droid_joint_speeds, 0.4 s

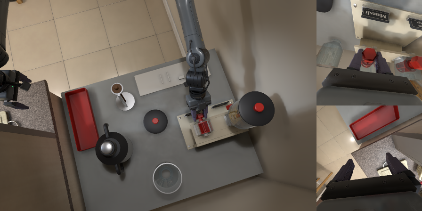R joints 14 -6 -29 92 10 -107 89, 463 -28 329, 1 1 -100, 93 36 1, 94. L joints -27 23 29 79 -16 -24 39, 291 642 155, 50 36 -79, -59 81 0, 40. Torso joints 697. Base. Camera 501 518 1111, -20 -7 -98, -33 95 0

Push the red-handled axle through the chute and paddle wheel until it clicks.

[0.00, 0.00, 0.00, 0.00, 0.00, 0.00, 0.00, 0.00, 0.00, 0.00, 0.00, 0.00, -0.01, -0.01, 0.01, 0.15, 0.001, -0.001, -0.001, 0.002]
